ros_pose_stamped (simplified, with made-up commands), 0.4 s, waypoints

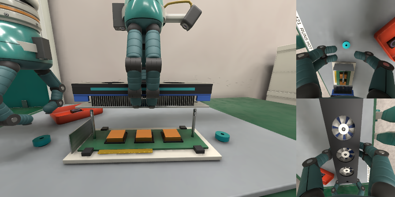R 373 0 110, 1 1 -100, -100 0 -1, 49, tips 0 -34 145, 12 32 147, -12 32 146. L 373 196 65, 0 0 -100, 100 1 0, 38, tips 0 28 130, 12 -27 131, -12 -26 131. Base. Camera 188 -2 139, 98 -2 -20, -2 -100 0
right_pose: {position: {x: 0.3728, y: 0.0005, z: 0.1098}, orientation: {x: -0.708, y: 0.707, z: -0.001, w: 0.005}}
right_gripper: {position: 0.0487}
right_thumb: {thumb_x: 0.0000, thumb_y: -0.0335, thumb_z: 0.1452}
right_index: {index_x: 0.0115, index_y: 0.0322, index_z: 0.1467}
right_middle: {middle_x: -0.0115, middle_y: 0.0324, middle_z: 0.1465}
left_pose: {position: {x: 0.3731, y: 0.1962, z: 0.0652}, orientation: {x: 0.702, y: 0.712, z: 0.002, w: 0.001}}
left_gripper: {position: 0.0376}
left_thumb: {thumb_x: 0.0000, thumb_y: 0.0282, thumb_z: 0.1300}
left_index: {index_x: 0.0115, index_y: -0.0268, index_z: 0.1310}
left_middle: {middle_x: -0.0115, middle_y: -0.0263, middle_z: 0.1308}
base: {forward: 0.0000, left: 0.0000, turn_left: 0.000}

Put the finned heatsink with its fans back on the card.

right_pose: {position: {x: 0.3728, y: 0.0005, z: 0.1105}, orientation: {x: -0.708, y: 0.707, z: -0.001, w: 0.005}}
right_gripper: {position: 0.0338}
right_thumb: {thumb_x: 0.0000, thumb_y: -0.0181, thumb_z: 0.1418}
right_index: {index_x: 0.0115, index_y: 0.0204, index_z: 0.1445}
right_middle: {middle_x: -0.0115, middle_y: 0.0204, middle_z: 0.1442}
left_gripper: {position: 0.1195}
left_thumb: {thumb_x: 0.0000, thumb_y: 0.0712, thumb_z: 0.1464}
left_index: {index_x: 0.0115, index_y: -0.0693, index_z: 0.1475}
left_middle: {middle_x: -0.0115, middle_y: -0.0697, middle_z: 0.1473}
